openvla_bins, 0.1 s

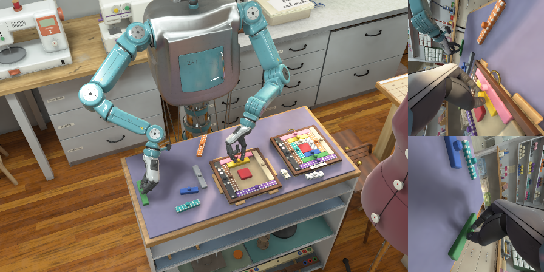R -235 206 1567, -51 72 46, 34 66 -67, 2, tips 15 33 125, 16 57 126, 7 44 67. L 139 92 1652, 20 95 24, 95 -25 20, 7, tips 15 -32 125, 15 -62 126, 7 -45 65. Base. Camera 1293, -3 -70 -71

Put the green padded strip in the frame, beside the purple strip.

128 128 128 128 128 128 0 128 128 128 128 128 128 128 128 127 128 125 126 128 128 128 57 128 130 128 128 126 128 128 129 130 128 128 128
